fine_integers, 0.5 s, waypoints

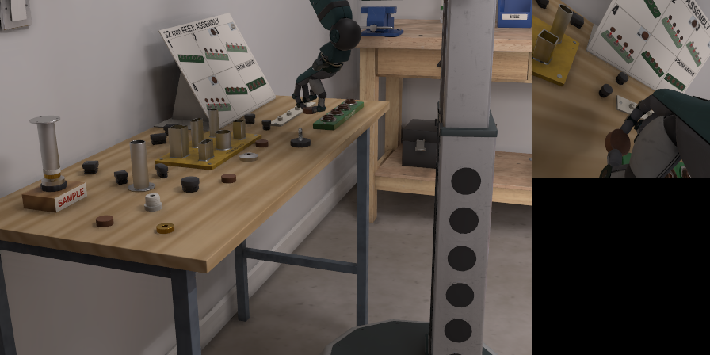R 279 -158 56, 0 0 -100, 77 -63 0, 16, tips 18 25 107, 18 66 108, 7 45 63. Base. Camera 8 1684 504, 20 -93 -32, -98 -20 -4
27906,-15787,5601,-28389,-13455,-63,1556,1760,2498,10691,1770,6645,10816,651,4462,6271,0,0,0

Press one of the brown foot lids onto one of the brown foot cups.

24158,-23176,5230,-29954,-9575,19,25,1765,2888,10485,1872,5944,10566,653,4472,6273,5,0,0
